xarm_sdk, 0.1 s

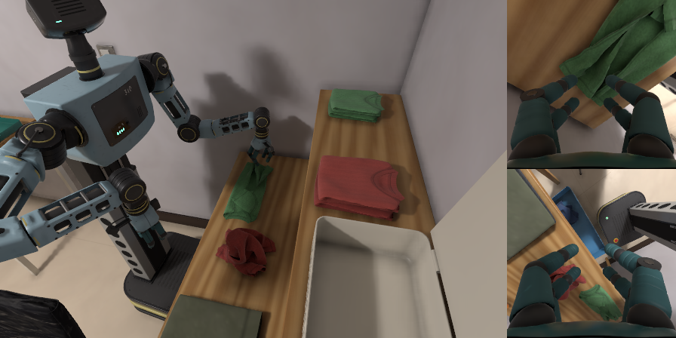R 286 -234 226, -5 3 -100, -89 44 5, 33, tips 18 -24 131, 19 25 131, -19 24 131, -19 -24 131. L 435 342 80, -5 -2 -100, -68 -74 5, 36, tips 18 26 131, 19 -26 131, -19 -26 131, -19 26 131. Base. Camera 758 -587 921, -27 69 -67, 95 32 -5
right.set_servo_cartesian([286.3, -233.9, 226.2, 176.9, 0.3, -116.5])
right.set_gripper_position(249)
right.move_thumb(18.4, -24.4, 130.9)
right.move_index(18.6, 24.6, 131.0)
right.move_middle(-18.6, 24.5, 131.1)
right.move_ring(-18.6, -23.9, 130.8)
left.set_servo_cartesian([435.0, 342.4, 80.0, 177.1, 1.4, -42.7])
left.set_gripper_position(273)
left.move_thumb(18.4, 26.0, 131.3)
left.move_index(18.6, -26.1, 130.8)
left.move_middle(-18.6, -25.7, 131.0)
left.move_ring(-18.6, 26.0, 131.0)
base.move(0.0, 0.0, 0.0)

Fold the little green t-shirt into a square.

right.set_servo_cartesian([286.2, -233.7, 226.3, 176.9, 0.4, -116.5])
right.set_gripper_position(248)
right.move_index(18.6, 24.6, 131.1)
right.move_middle(-18.6, 24.9, 131.0)
right.move_ring(-18.6, -23.8, 130.8)
left.set_servo_cartesian([431.3, 345.8, 77.6, 178.1, 1.3, -30.1])
left.set_gripper_position(277)
left.move_thumb(18.4, 26.5, 131.7)
left.move_index(18.6, -25.6, 131.4)
left.move_middle(-18.6, -26.5, 131.6)
left.move_ring(-18.6, 25.9, 131.6)
